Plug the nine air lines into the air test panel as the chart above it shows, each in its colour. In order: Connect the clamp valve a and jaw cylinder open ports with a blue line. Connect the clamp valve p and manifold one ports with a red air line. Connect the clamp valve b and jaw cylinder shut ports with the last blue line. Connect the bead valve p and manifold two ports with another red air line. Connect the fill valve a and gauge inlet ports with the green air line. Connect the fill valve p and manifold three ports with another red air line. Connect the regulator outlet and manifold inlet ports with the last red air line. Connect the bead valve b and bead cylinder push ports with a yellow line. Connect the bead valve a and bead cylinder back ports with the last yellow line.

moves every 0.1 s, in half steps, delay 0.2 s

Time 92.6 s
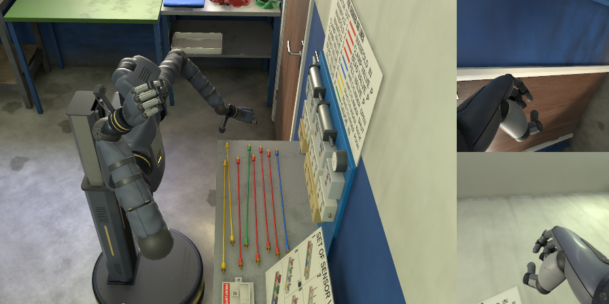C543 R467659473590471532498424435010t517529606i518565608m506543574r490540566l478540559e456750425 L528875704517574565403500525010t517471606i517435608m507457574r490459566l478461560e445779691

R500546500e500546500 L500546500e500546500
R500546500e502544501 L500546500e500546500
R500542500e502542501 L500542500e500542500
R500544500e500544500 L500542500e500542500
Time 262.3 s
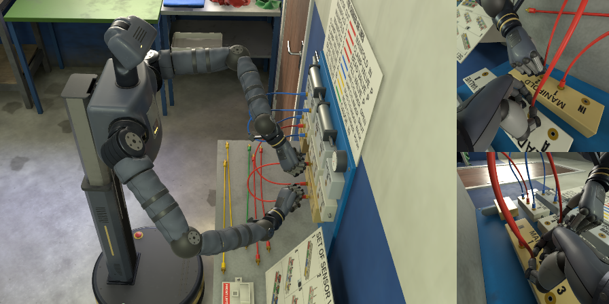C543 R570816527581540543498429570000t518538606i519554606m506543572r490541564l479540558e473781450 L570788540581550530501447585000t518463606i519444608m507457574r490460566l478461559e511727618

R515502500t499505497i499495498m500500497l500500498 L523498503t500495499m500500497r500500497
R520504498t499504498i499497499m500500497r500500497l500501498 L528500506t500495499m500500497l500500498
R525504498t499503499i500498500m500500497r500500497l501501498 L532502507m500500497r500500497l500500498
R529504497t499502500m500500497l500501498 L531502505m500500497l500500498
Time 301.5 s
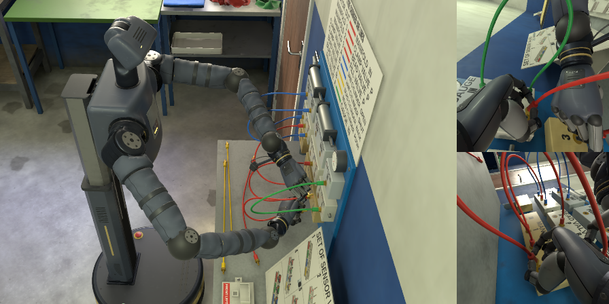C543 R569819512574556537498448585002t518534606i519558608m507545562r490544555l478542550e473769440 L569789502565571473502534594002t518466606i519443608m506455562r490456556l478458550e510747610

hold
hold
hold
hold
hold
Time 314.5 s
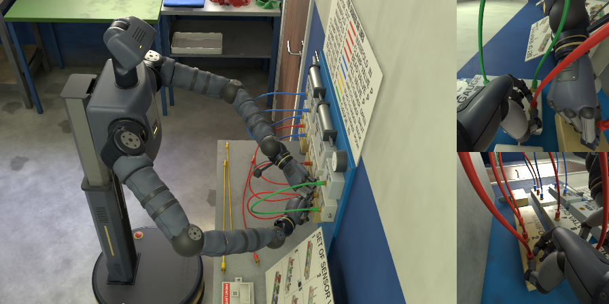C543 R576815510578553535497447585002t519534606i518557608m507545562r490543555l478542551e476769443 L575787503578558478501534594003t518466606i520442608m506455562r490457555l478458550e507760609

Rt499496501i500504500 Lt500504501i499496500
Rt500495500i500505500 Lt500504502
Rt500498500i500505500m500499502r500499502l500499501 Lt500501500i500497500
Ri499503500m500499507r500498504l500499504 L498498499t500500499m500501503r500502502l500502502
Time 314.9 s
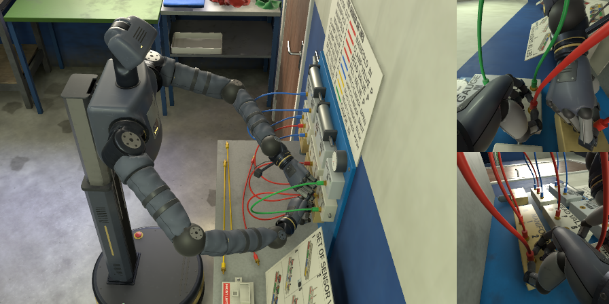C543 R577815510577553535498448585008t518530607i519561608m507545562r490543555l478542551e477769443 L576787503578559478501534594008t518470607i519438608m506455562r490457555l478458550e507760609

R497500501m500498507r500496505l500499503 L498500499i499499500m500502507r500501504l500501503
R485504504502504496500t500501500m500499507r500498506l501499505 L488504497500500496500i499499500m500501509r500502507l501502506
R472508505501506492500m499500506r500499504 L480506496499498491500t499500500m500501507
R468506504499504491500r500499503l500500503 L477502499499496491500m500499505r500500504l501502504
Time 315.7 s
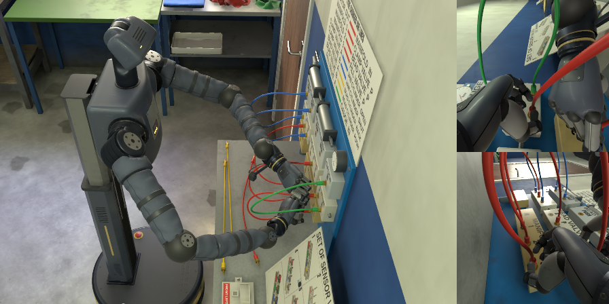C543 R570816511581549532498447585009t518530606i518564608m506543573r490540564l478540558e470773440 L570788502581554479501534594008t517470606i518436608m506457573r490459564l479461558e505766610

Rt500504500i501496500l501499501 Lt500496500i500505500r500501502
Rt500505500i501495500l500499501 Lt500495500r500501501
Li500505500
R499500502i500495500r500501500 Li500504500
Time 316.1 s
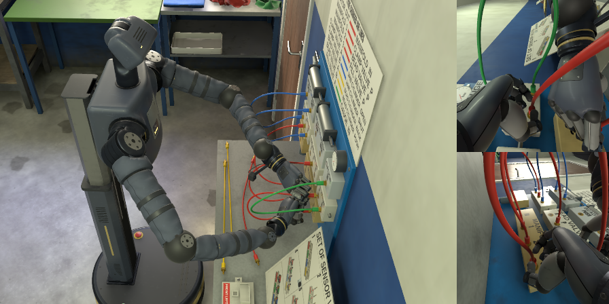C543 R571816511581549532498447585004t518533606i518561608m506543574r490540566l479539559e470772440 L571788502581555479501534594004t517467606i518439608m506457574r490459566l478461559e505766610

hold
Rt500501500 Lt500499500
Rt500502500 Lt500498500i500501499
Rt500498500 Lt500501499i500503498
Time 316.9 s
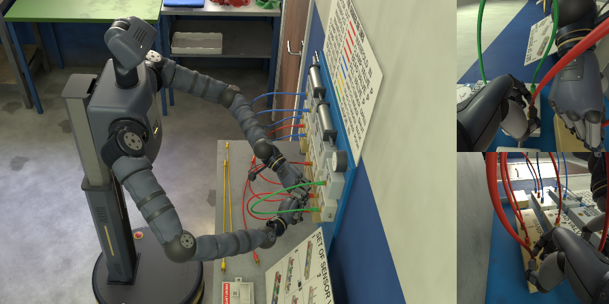C543 R571816511581549532498447585000t518536606i519555607m506543573r490540566l479539559e470773440 L571788502581555479501534594000t518464605i519446606m506456572r490460565l479461558e505766610

R512500498i500498499r500501500 L514500502t500493497i501508497m500500497r500500497l501499497
R516500498t500503499i501496499m500500498r500500498l500501498 L521500502t500494497i501507497m500500497
R520500498t500506498i501493497m500500497r500500497l500500497 L528502506t500495498i501505498m500500497r500500497l500500498
R525504498t500506498i501493497m500500497r500500497 L533504505t500495499m500500497l500500498
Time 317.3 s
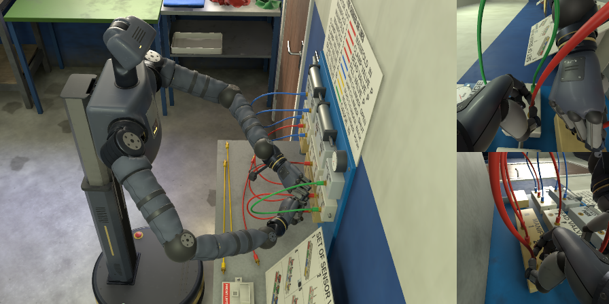C543 R571816511581549533498447585000t519537605i519555607m506543574r490540566l479539559e471773441 L571787502581554479502534594000t518464605i519447606m506457569r490460561l479460554e505766609

R528506497m500500497r500500497l501500498 L534506506t499496500i500504500m500500497r500499497l500500498
R530506496t499505499i501494498m500500497r500500497l501501498 Lm500500497l500499498
R530506496m500500497r500500497l501501498 Li500504499r500499498
Rm500500497r500500497l500500498 L527506507m500499498r500499498l500499499
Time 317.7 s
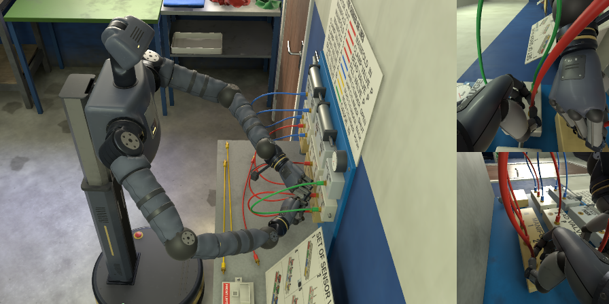C543 R573816511581549533497447585000t519537604i519554606m506544570r490540562l479539556e473773442 L573787502581554478502535594000t519464604i519447606m507457565r490459558l479460552e505765609

Rm500500497l500500498 L527506507i500503500l500499499
Rt499506498i501493498m500500497r500501497l500500498 L525506507t499497500m500499499r499499499
Rm500500497l500501498 L523504508r499499500l500499500
R519504495 L517504505
R514504497r499501499 L515504505i500502500m500500501l500500501
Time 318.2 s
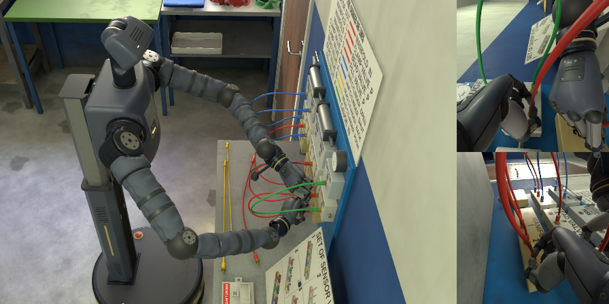C543 R573816511581549533497447585000t519537604i519554606m506544566r491541558l479540553e473773443 L573787502581554478502535594000t519464605i519447606m507455563r490458556l478459551e505765609

R514504497t499503500i500497499m500500501r499500501l500500501 Lt499499500i500499500m500500502r500500502l500501501
R514504497t498497502i499505501m500498504r500499502 Lt499504503i499493501m500501504r500501504l501502505
Rt498493502i498510502m500500507r500499506l500499505 Lt499507503i498489501m500501506r500502508l501502507
Rt498492502i498511502m500500506 L515504505i499489502l500501504
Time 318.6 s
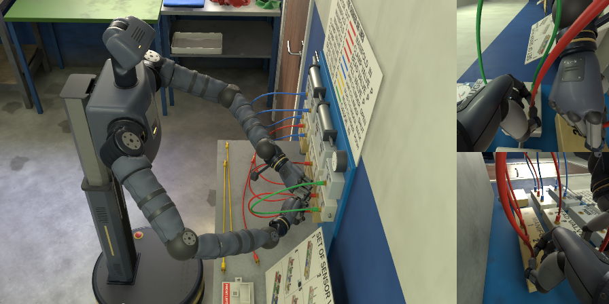C543 R573816511581549533497447585000t519537604i519554606m506543565r490541558l479541552e472773442 L573787502581554479501535594000t519464605i519446606m507456564r490458557l478459552e505765609

Rt498491504i498510503 Lt498509503i499492501r500500504l500500502
Rt497491504m500500502r500500502l500500502 Li500498500m500500506r500500502l500500502
Rt497491505i500501500m500501503r500500502l500500502 Lt497508503
Rt496491505i500499500r500500502 Lt499502501
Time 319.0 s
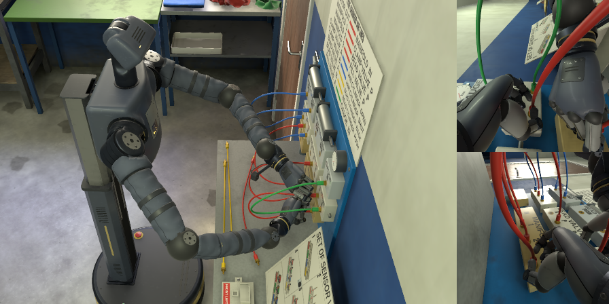C543 R573816511581549533497447585006t519533603i517566608m506543571r490540563l478540557e472773442 L573787502581554479501535594008t519468605i518434608m507457570r490459565l478460557e505765609

Rt499498501r500500502 Lt500499499
Rt500503499m500500501l501500501 Lt501497499
Rt501504499i500499500 Lt500498499
Rt501503499
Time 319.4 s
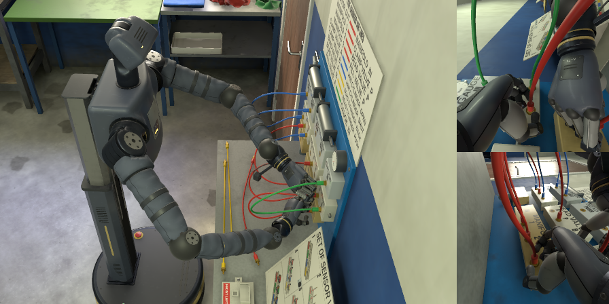C543 R575817511581549532498447585014t516525608i517566608m506544574r490540565l478540559e473772442 L575788503581555479501534594012t517473607i518435608m507457575r490460566l478461559e506765609

hold
hold
hold
R498500499
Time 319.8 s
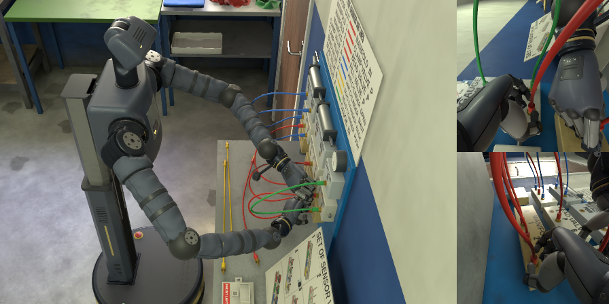C543 R575817511581549532498447585010t517529606i517565608m506544574r490540566l479540559e473772442 L575788502581555479501534594010t517471606i518435608m507457575r490460566l478461559e505765609

hold
hold
hold
R480490491499506502500 L477486508501494503500
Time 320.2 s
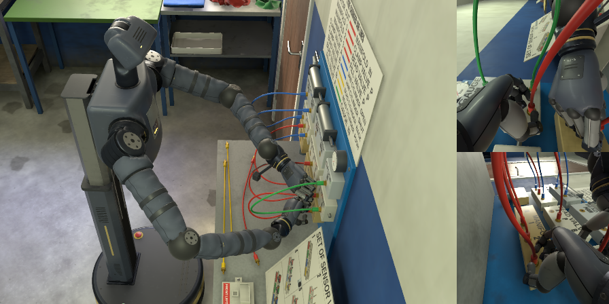C543 R574817510581549532498447585010t517529606i517565608m506544574r490540566l479540559e473772442 L574788502581555479501534594010t517471606i518435608m507457575r490460566l478461559e505765609

R461482479498512506500 L455474518502488505500
R452492460495516507500 L438470538502484505500
R458512445494518508500 L429476559502482505500
R469534436494520508500 L429486574504480506500
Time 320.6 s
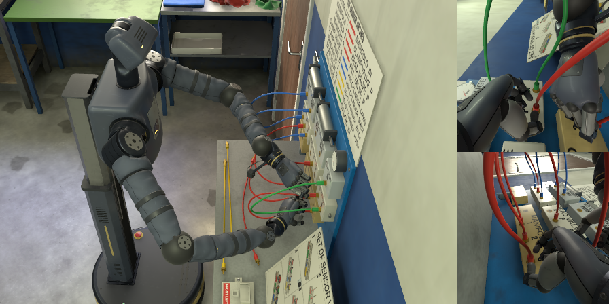C543 R568815506581552525506449586010t517529606i517565608m506544574r490540566l479540559e465771436 L567784506581557485493533594010t517471606i518435608m507457575r490460566l478461559e505766613

R478542434496520509500 L435492581503478508500
R478546434496520509500 L437498582503478508500
R477540438494520508500 L435500581504478506500
R473536447494522508500 L433506580504478506500
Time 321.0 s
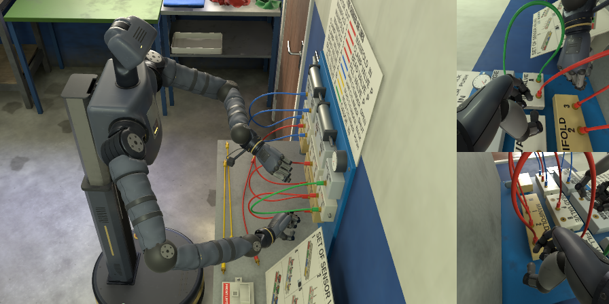C543 R563823491580558512522453585010t517529606i517565608m506544574r490540566l479540559e455773432 L552782523579561498478531592010t517471606i518435608m507457575r490460566l478461559e501771626

R471530457493524510500 L433514580503476508500
R470524469493524510500 L437524580505474509500e477522534
R469516480493524510500 L440534579504472511500e475524528
R466512488493526512500 L442542575504472511500e470530524
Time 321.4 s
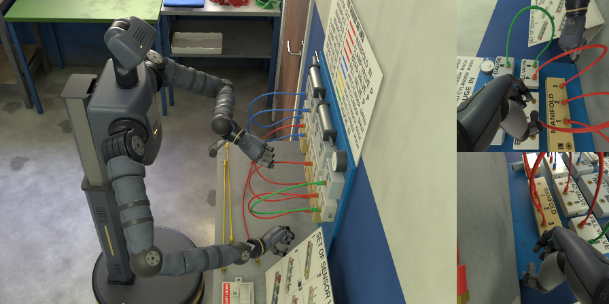C543 R556830481577564496539459582010t517529606i517565608m506544574r490540566l479540559e444779431 L538784541575565512462528588010t517471606i518435608m507457575r490460566l478461559e496776635

R465508496493528512500 L442548573505472509500e466534523
R464502502493528512500 L447552573505470509500e464534522
R466500503491530511500e447568562 L451558573506470511500e463532521
R468500504491530511500e455564568 L458560573506468511500e459530524
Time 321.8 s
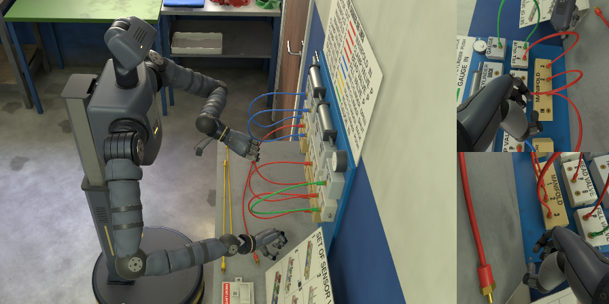C543 R548832479568570479558467575010t517529606i517565608m506544574r490540566l479540559e431791438 L525794557567569528443523579010t517471606i518435608m507457575r490460566l478461559e489783641

R469502502490530513500e466558568 L463564576504468511500e458528527
R471502501492532514500e478550567 L471566577504468511500e458524532
R475504502492532514500 L480568576506468511500e458518532
R478504499490532513500 L492570575506468511500e460512533
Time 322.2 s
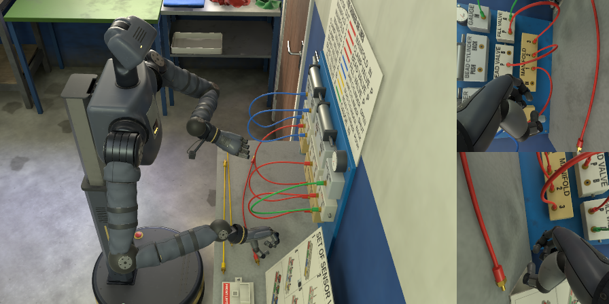C543 R541833478554574460576478562010t517529606i517565608m506544574r490540566l479540559e424803452 L517807573553573544425516564010t517471606i518435608m507457575r490460566l478461559e480788647

R481506498490532513500 L505572574504468511500e465506531
R479506498492532514500 L521572572504468511500
R479506498493532512500 L536570568504468511500
R478506499493528512500 L554562556505470509500
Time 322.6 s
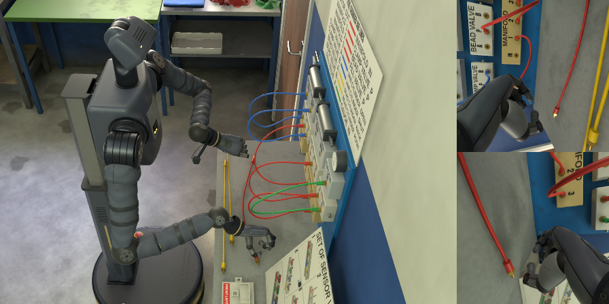C543 R535834477535576445590490543010t517529606i517565608m506544574r490540566l479540559e423810465 L516822590535574557411507545010t517471606i518435608m507457575r490460566l478461559e472790654

R480506500493524512500 L566552544503474508500
R485504500494520508500 L559536530502482505500
R489504500496514505500 L543524521501488503500
R493502501 L521512511501494503500
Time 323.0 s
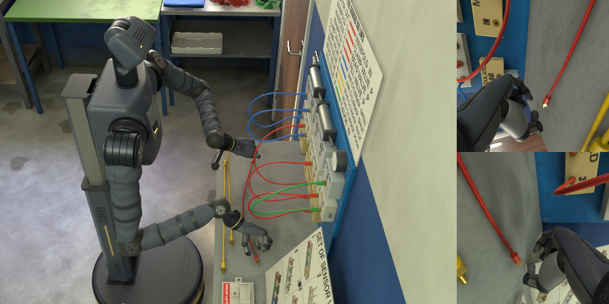C543 R531835476518575436597498526010t517529606i517565608m506544574r490540566l479540559e425814474 L528834600519574564404501527010t517471606i518435608m507457575r490460566l478461559e472791653

R496500500499502502500
hold
hold
R500514500500496500500 L501516498499500497500
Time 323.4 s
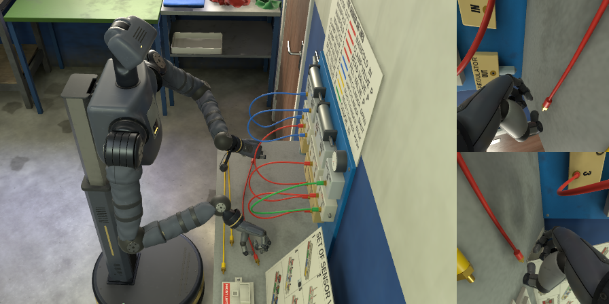C543 R529835476515575435597500523010t517529606i517565608m506544574r490540566l479540559e425814476 L531835602516574565403499525010t517471606i518435608m507457575r490460566l478461559e473791652

R499528502498494499500 L501530498e498504495
R497534501 L499532497
R498530499500498500500 L499526497
R500524500 L498524499
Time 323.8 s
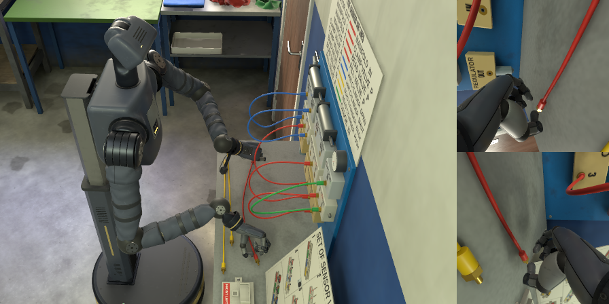C543 R529840476517574435597500525010t517529606i517565608m506544574r490540566l479540559e423814475 L531840602517574565403500525010t517471606i518435608m507457575r490460566l478461559e472791652

R500518500 L500520500
R500512500 L500512500
R500504500
Lt501500500
